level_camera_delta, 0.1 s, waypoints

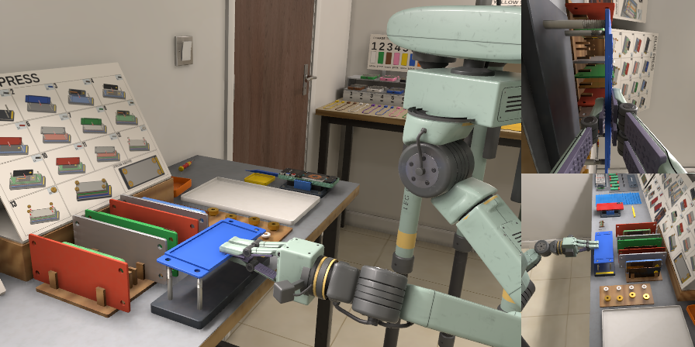R -31 379 746, -88 -1 47, 2 -100 1, 6. Base. Camera 1306, 1 31 95, 100 -3 0

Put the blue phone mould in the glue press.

R503501499501500499494 B500500500
